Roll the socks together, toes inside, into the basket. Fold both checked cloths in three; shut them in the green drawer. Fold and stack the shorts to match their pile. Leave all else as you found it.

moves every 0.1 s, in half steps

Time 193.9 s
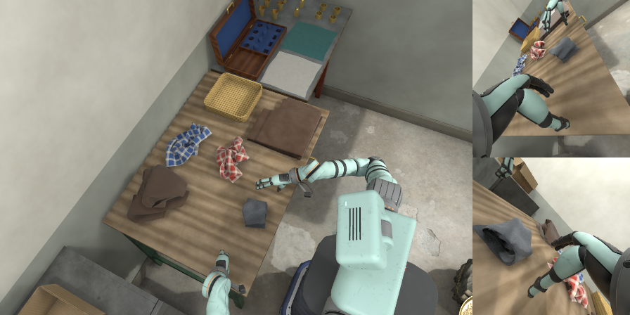C560 R518819395452588498412452493081t513489603i518589604m503589605e628815413 L476815315500600500502500400058t513496605i517425606m504425605e486769220

R495476497501468494500
R495476497501470494500
R495480497501470494500
R493482495501468494500e473440538
R493482495500470492500e469452529
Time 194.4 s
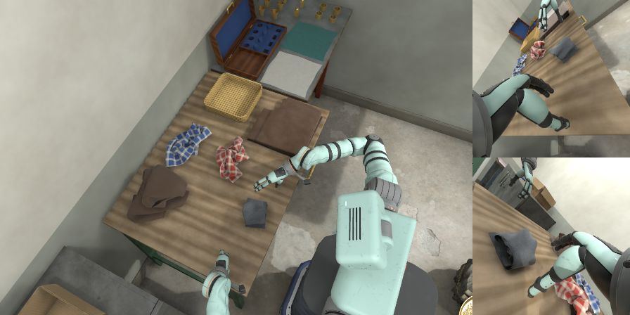C560 R516815394461591486416458466081t513489603i518589604m503589605e623796428 L476815315500600500502500400058t513496605i517425606m504425605e486769220

R493484495500470492500
R494488493501470494500
R494490493501470496500
R492492493502468498500
R492494491500468498500
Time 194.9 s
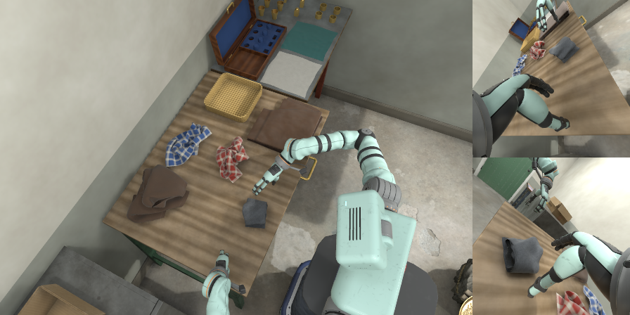C560 R514813392470593477427463442081t513489603i518589604m503589605e614790431 L476815315500600500502500400058t513496605i517425606m504425605e486769220

R492494489500470498500
R492494489502470500500
R494494489502468500500
R492494489502468500500
R491494488500470500500
